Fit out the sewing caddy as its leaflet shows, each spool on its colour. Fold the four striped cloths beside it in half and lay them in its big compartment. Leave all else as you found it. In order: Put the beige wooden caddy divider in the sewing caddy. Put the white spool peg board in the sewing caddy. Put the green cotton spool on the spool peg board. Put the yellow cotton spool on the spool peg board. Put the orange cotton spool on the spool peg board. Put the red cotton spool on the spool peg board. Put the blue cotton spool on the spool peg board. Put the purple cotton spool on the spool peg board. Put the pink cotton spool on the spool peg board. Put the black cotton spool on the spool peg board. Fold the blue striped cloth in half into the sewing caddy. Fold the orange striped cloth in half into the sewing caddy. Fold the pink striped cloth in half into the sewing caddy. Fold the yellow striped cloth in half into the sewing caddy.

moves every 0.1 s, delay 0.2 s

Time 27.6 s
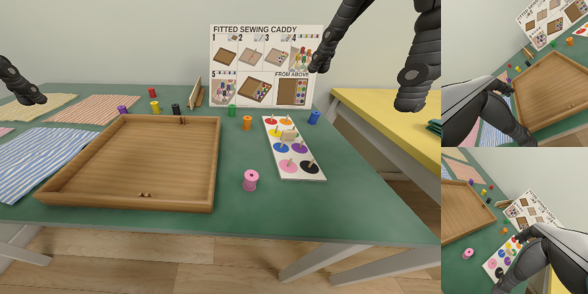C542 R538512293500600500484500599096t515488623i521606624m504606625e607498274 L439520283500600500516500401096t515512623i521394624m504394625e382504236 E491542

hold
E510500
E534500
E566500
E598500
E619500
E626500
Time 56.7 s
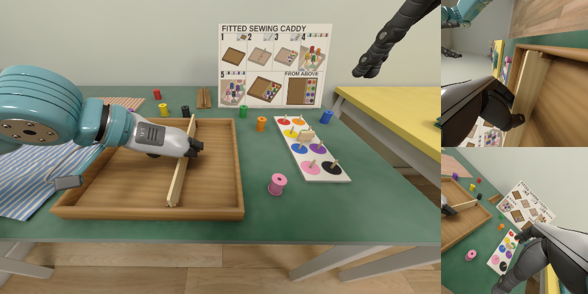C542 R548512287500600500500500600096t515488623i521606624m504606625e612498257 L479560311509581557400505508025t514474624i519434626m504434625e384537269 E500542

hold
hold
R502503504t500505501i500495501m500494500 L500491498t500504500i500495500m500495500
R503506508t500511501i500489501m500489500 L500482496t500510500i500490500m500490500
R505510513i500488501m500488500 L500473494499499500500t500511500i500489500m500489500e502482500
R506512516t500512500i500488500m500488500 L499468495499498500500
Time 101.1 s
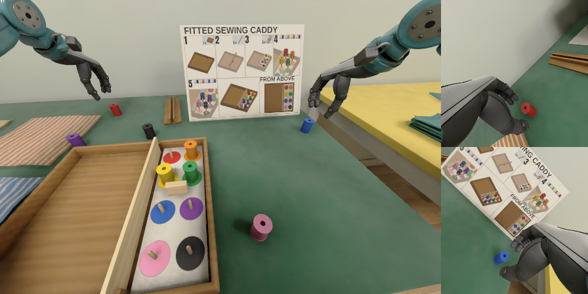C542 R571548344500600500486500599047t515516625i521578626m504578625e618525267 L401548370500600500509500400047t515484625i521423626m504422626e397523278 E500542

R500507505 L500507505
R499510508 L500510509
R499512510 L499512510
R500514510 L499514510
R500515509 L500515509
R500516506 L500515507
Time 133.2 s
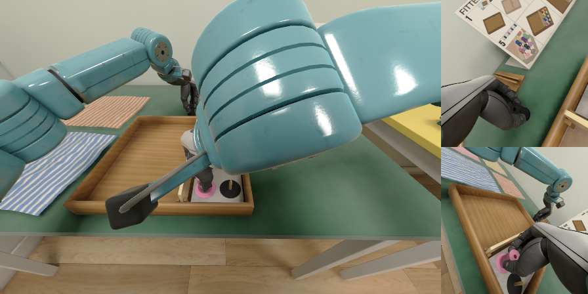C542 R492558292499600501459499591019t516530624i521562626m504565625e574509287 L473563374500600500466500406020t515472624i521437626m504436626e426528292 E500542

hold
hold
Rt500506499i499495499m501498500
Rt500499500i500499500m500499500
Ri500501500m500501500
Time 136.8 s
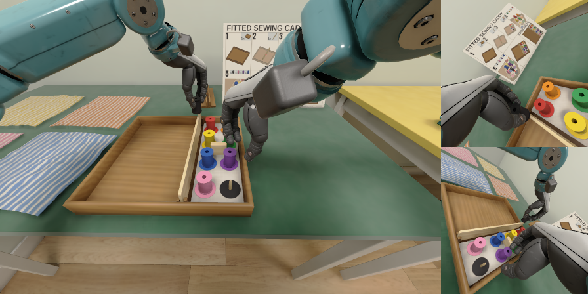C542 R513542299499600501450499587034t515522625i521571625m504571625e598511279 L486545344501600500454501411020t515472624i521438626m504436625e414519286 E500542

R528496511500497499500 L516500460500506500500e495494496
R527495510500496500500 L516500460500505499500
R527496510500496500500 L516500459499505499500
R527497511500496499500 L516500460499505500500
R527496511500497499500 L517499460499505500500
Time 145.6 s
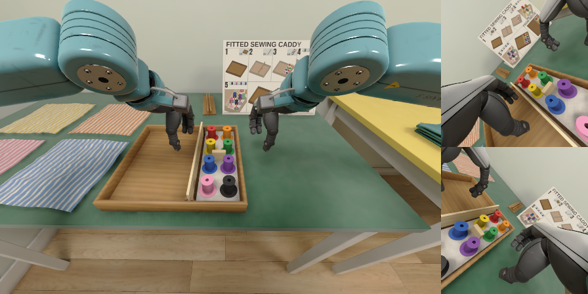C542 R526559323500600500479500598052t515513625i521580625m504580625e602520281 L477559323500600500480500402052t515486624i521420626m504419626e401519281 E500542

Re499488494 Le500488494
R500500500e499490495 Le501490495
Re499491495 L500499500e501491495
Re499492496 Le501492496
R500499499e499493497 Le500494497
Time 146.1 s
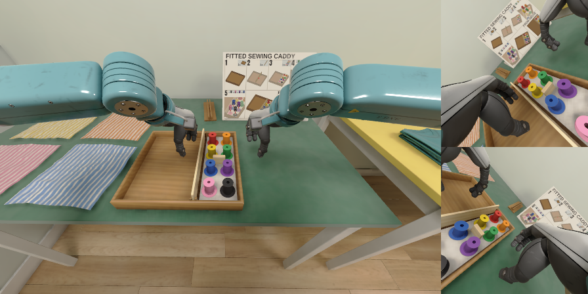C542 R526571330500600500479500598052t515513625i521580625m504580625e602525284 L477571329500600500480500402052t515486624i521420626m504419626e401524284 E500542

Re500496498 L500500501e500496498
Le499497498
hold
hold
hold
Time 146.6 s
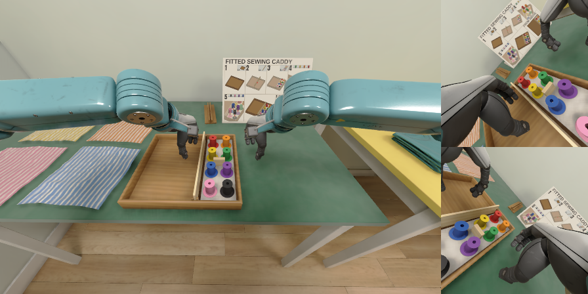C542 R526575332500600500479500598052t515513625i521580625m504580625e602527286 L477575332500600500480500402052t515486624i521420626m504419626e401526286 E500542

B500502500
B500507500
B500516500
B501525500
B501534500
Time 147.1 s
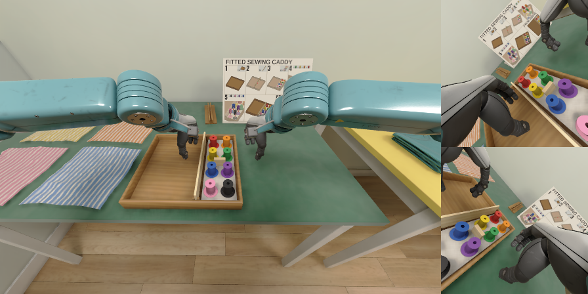C542 R526575332500600500479500598052t515513625i521580625m504580625e601527286 L477575332500600500480500402052t515486624i521420626m504419626e401527286 E500542

L499500500 B500541500
B500548500
B501554501
B501558501
B501562500
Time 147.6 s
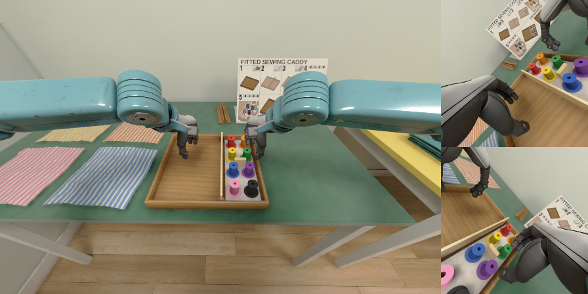C542 R526575332500600500479500598052t515513625i521580625m504580625e598527286 L477575332500600500480500402052t515486624i521420626m504419626e398527286 E500542

B501565500
B501567500
B500567501
B500566501
B501564500
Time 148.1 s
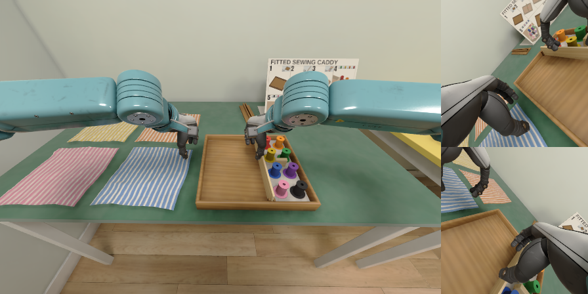C542 R526575332500600500479500598052t515513625i521580625m504580625e598527286 L477575332500600500480500402052t515486624i521420626m504419626e398527286 E500542

B501561500
B501557500
B501552500
B501546500
B500539501
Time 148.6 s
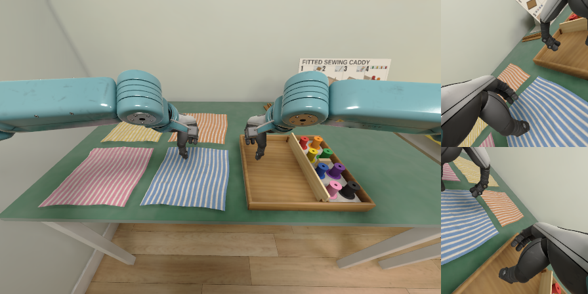C542 R526575332500600500479500598052t515513625i521580625m504580625e599527286 L477575332500600500480500402052t515486624i521420626m504419626e399527286 E500542

B500532501
B500523500
B500514500
B500506500
hold
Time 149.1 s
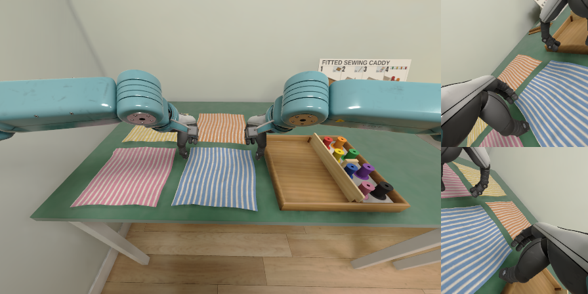C542 R526575332500600500479500598052t515513625i521580625m504580625e602527286 L477575332500600500480500402052t515486624i521420626m504419626e401527286 E500542

hold
hold
hold
R500507498500501500500 L500507500500501500500
R500516496500502500500 L500516500500502500500
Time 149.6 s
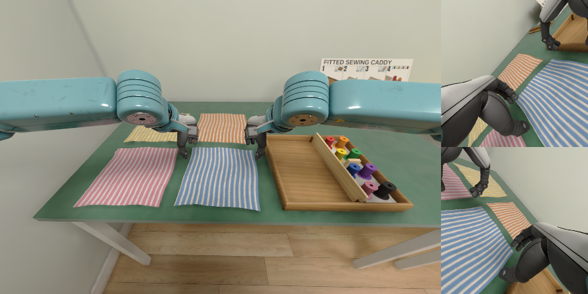C542 R526575332500600500479500598052t515513625i521580625m504580625e602527286 L477575332500600500480500402052t515486624i521420626m504419626e401527286 E500542

R500525494500504500500 L499525500500504500500
R499530493500504500500 L499530500500505500500
R499532493500504500500 L500533499500504500500
R499531494500503500500 L500532500500503499500
R500524497 L500525500e499511500
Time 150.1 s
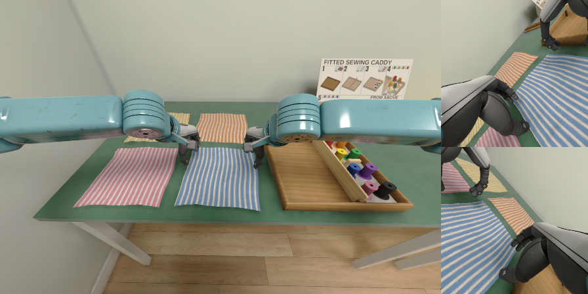C542 R526586330500600500484500599052t515513625i521580625m504580625e601534287 L477586332500600500474500403052t515486624i521420626m504419626e400534286 E500542

R500517499 L500517500
R500512500 L501511500
R500510500 L500510500
R500508500 L500508500
R500507500 L500507500
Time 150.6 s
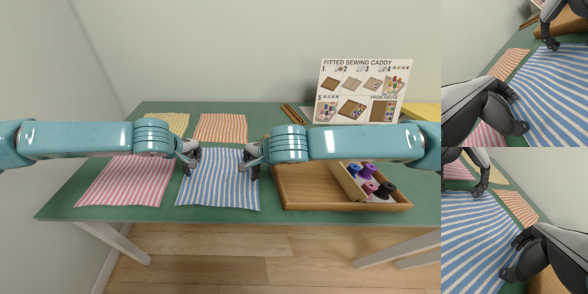C542 R526597328500600500486500599052t515513625i521580625m504580625e601539288 L477597332500600500472500404052t515486624i521420626m504419626e400539287 E500542

R500506500 L500505500
R500505500 L500505500
R500503500 L500504500
R500502500
L500501500
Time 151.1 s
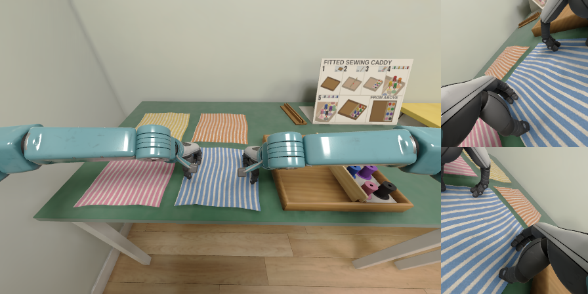C542 R526600328500600500486500599052t515513625i521580625m504580625e600540288 L477600332501600500472500404052t515486624i521420626m504419626e400540287 E500542

R500501500
hold
Lm500500499
hold
R500501500 L500501500
R500502500502500500500 L500502500502500500500
Rm501501500 Li500500499
R500503500t500501499
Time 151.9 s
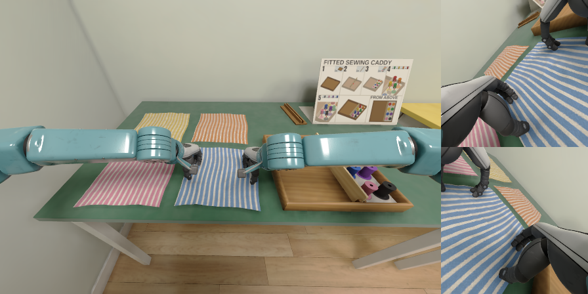C542 R526600329500600501486499599052t515513625i521580625m504580625e600541288 L477601332501600501472501404052t515487624i521420626m504420625e400541287 E500542

L500502500t501500500
hold
Rm499500500
Rt500504500i500498500m499497500 Lt501497500i500503500m500502500
Rt500506501i500495500m499495500 Lt501495500i500505500m500504500
Rm500495500
Ri500495500m500495500 Li500505500m500504500
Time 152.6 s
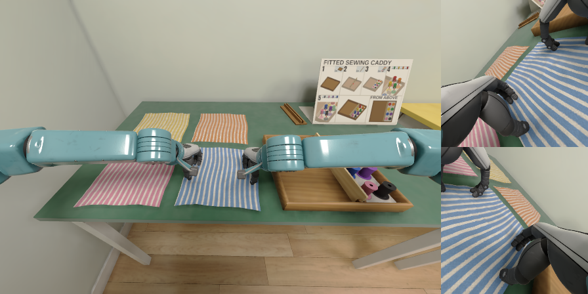C542 R526601329500600502486498599051t515513624i521578625m504579625e600541288 L477601332500600502472502404050t514486624i521422625m504421625e400541287 E500542

Ri500496500m500495500 Lt501495500i500504500m500504500
R501503501t501505500i500496500m500495500 Li500504500m500504500
Rt501500500i500496500m500495500 Li500504500m500504500
Ri500496500m500495500 Lt501494500m500504501
Ri500496500m500495500 Li500504501m500504501
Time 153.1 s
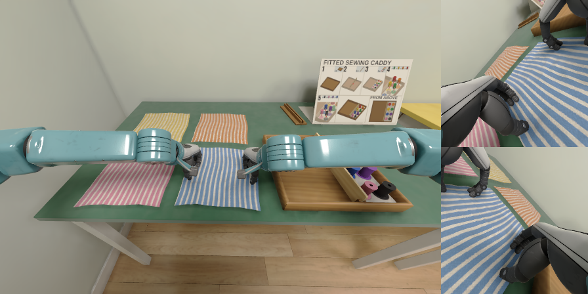C542 R526600328500600501486499599042t515514625i521571625m504571625e600541288 L477601332500600501472501404042t514485624i521429625m504427625e400541287 E500542

Rt500501500i500496500m500495500 Lm500504500
Ri500496500m500495500 Lt501493500i500504500m500506500
Ri500496500m500495500 Li500507500m500506500
Ri500496500m500495500 Lt501493500m500505500
Ri500496500m500495500 Lt501492500i500506500m500506500
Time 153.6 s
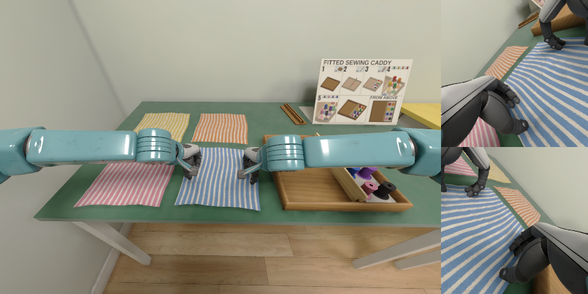C542 R526600329500600501486499599036t515514625i521565625m504564625e600541288 L477601332500600501472501404034t514484625i521434626m504434626e400541287 E500542

Ri500496500m500495500 Lt501492500i500507500m500506500
Ri500496500m500495500 Lt501491500i500507500m500505500
Ri500496500m500495500 Lt501490499i500506499m500506499
Ri500496500m500495500 Lt501489499i500507500m500506500
Ri500496500m500495500 Lt501489499i500506500
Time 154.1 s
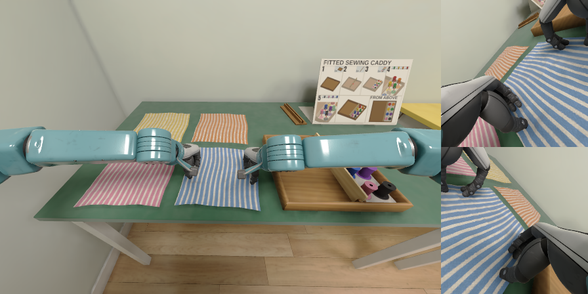C542 R526600329500600502486498599029t515514625i521560625m504556625e601541288 L477601332500600501472501404022t514480625i521444626m505442625e400541287 E500542

Ri500495500m500495500 Lt501490499i500506499m500505500
Ri500495500m500494500 Lt500491499i500506498m500505500
Ri500495500m500494500 Lt500491499m500505500
Ri500495500 Lt500492500m500505500
Ri500495499m500499499 Lt500492500
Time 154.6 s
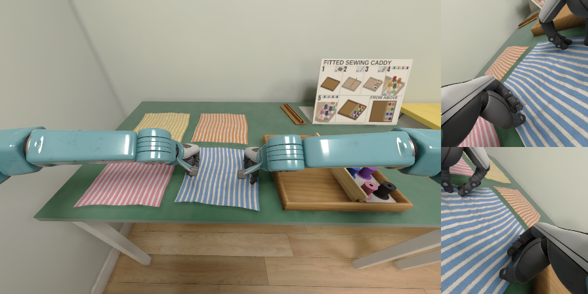C542 R526600329500600502486498599023t515513625i521553625m504550626e601541288 L477601332501600501472502404005t515471625i521453625m505450626e400541287 E500542

Ri500495499 Lt500492499
Rt501515499i499495498m501496498 Lt501490499
Rt501522496i499492496m501493497 Lt501490499i500497501
Rt502528494i498489494m501491496
Rt502525494i499491496 Lt501491499
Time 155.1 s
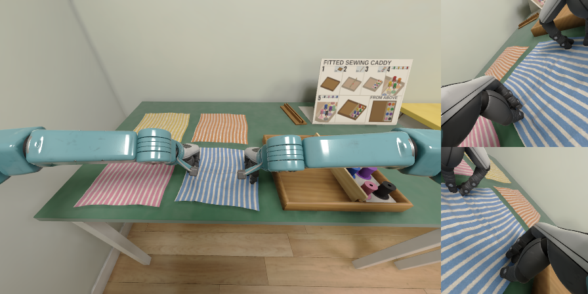C542 R526600328500600501486499599010t515520624i521545623m505545624e601541289 L477601332501600502472502404000t515464626i522452625m505453626e400541287 E500542

Lt501487496i499505498m500503498
Ri501492497 Lt502480493i498511496m500505497
Rt502514496i500491495 Lt503475489i498515493m500507495
Lt503477490i498514494m501507496
Rt502515496m500499500
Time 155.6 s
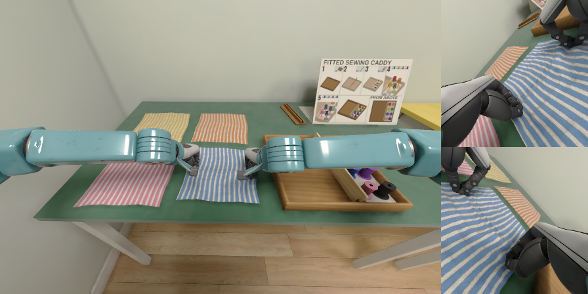C542 R526601328500600502486498599000t515533622i519542622m505541622e601541288 L477601332501600502472502404000t514459625i520451625m504454625e400541287 E500542

hold
Ri500491496m500499499 Li495511495
hold
hold
R500500500t502515495 L500500500
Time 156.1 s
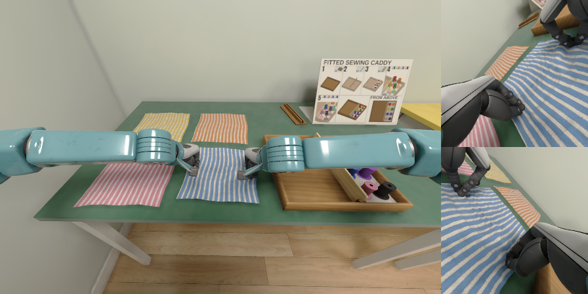C542 R526601328500600502486498599000t515534623i519543623m505541622e601541288 L477601332500600502472502404000t516457624i525454624m507454625e400541287 E500542

Rt502515495
hold
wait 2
R501502501t502512496i500492496m500499500 L500501501t501481492i494509496m498505497
Rt501501500i501505502m499513504 L501502501t500497498i496496501m497492501
Rt500483502i502530505m499531506 L501502501t499521501i498477503m498473502
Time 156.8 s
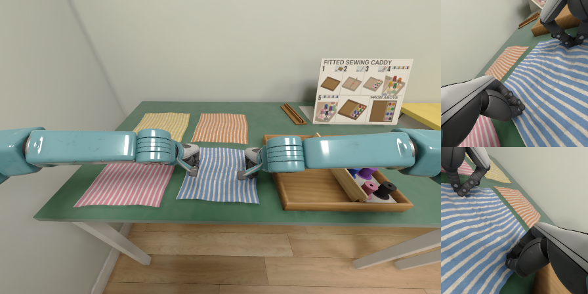C542 R526601328500600502486498599000t515533623i519542622m505541622e601541288 L477601332501600502472502404000t516457624i524454624m506454625e400541287 E500542

R501502501t500473502i502539504m499545504 Lt501530501i501467501m499463501
Rt500471501i501538500m500538500 Lt502532501i501467500
Rt501477499i500531497m500529497 Lt501531498i498473498m501478498
Rt501484498i499522496m500521496 Lt501526497i498484498
Rt500486498i499512498m500507499 Lt500522496i499494499m500496499
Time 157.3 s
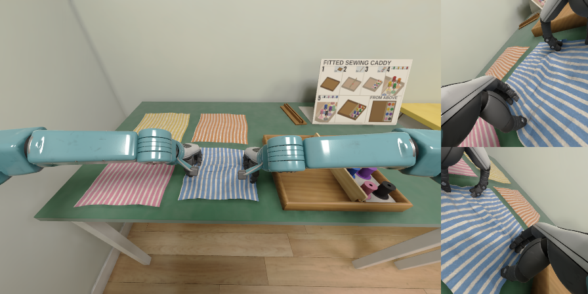C542 R526600329500600502486498599057t515511624i521581625m504585625e601541288 L477601333501600502472502404051t515484625i522419626m504417626e400541287 E500542

Ri500500501m500498501 Lt500516496i500499500
Ri500494502m500493502 Lt501508498
Rt500496500 Lt500493502i500506500m500502500
Rt500498500m500497501 Lt500480504i500510500m500505500
Rt500506501i500495500 Lt500471503i500514500m500508500
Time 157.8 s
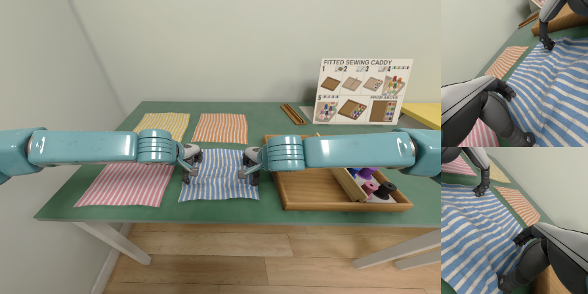C542 R526601329500600502486498599072t515500623i521588625m504588625e601541288 L477601332501600502472502404077t516505621i521414625m504412625e400541287 E500542

Rt500516501i500490500m500496500 Lt500472501i500512500m500507500
Rt501524500i500485499m500493499 Lt500478499i500507499m500505499
Ri500489499m500493499 Lt500502499i500488500m500495500
Rt501516500m500494500 Lt500508500m500493501
Rt500509499i500498500m500495500 Lt500511500
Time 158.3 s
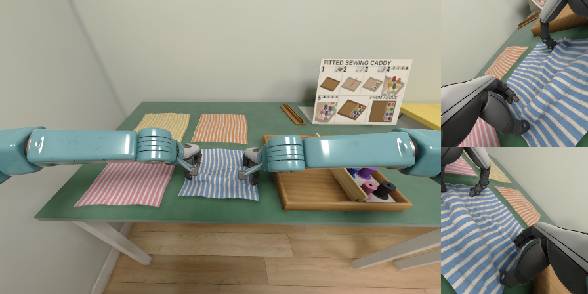C542 R526601328500600501486499599050t515512624i521574625m504581624e601541288 L477601332500600501472501404046t515484624i521427625m504420624e400541287 E500542

Rt500506499m500496500 Lt499510500
Rt500505499m500497500 Lt499509499
Rt500504500 Lt500508499
Rt500503500i500501500
Lt500505500
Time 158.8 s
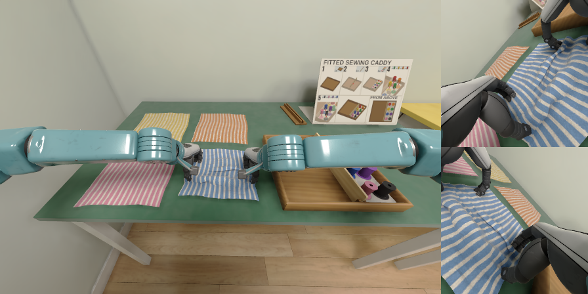C542 R526601328500600501486499599044t515514624i521572624m504576625e601541288 L477601332501600502472502404065t515494624i521414625m504414625e400541287 E500542

Rt500503500
hold
Rt500502500 Lt500503500
R500502501t500500501i500503502m500502501 L499501500t500509500i500494500m500494500
R500499501t500492501i500512502m500511501 L499499500t501516499i500488500m500489500
R500496501t500484501i500520501m500520501 L500495500t501518498i500488500m500488500
R500492500t500481500i500523499m500521500 L501490500t501513498i500492500
R500489499 L501488499501500500500t500501500
